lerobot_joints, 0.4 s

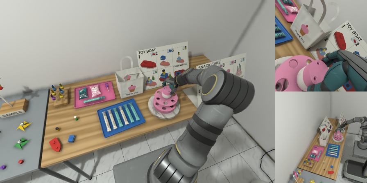R joints 64 32 30 104 28 27 -75, 475 -225 167, -1 0 -100, 98 19 -1, 51, tips 12 6 105, 18 71 105, 3 69 105. Torso joints 564. Base. Camera 13 132 775, 63 -22 -75, -33 -94 0
{"j1.pos": 64.0, "j2.pos": 32.0, "j3.pos": 29.9, "j4.pos": 103.6, "j5.pos": 28.3, "j6.pos": 27.4, "j7.pos": -74.9, "grip.pos": 63, "thumb_x.pos": 11.7, "thumb_y.pos": 6.4, "thumb_z.pos": 104.6, "index_x.pos": 17.7, "index_y.pos": 70.5, "index_z.pos": 105.0, "middle_x.pos": 3.1, "middle_y.pos": 68.9, "middle_z.pos": 104.9, "t1.pos": 564.3, "forward.pos": 0.0, "left.pos": 0.0, "turn_left.pos": 0.0}

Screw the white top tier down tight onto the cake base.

{"j1.pos": 25.2, "j2.pos": 21.9, "j3.pos": -5.9, "j4.pos": 114.5, "j5.pos": 26.6, "j6.pos": 7.7, "j7.pos": -27.0, "grip.pos": 45, "thumb_x.pos": 14.7, "thumb_y.pos": 32.7, "thumb_z.pos": 100.5, "index_x.pos": 17.0, "index_y.pos": 55.3, "index_z.pos": 103.0, "middle_x.pos": 3.6, "middle_y.pos": 63.3, "middle_z.pos": 103.9, "t1.pos": 564.2, "forward.pos": 0.0, "left.pos": 0.2, "turn_left.pos": 0.0}
